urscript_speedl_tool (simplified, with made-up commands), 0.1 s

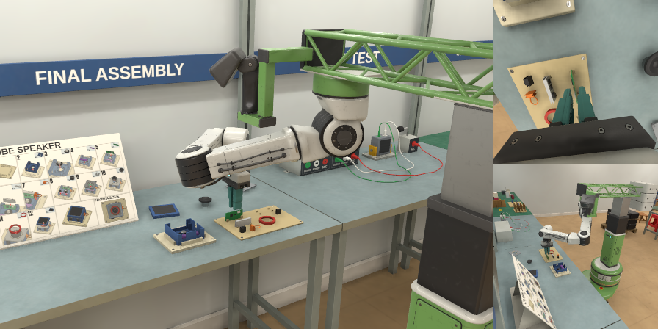R -21 673 1605, 0 100 1, -56 -1 83, 14. Base. Camera 732, 1 31 95, 100 -3 0

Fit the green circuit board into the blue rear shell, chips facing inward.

speedl(in_tool([0.024, -0.006, 0.039, 0.06, -0.06, 0.09]), a=5)
rq_move(218)
set_base([0.000, 0.000, 0.00])
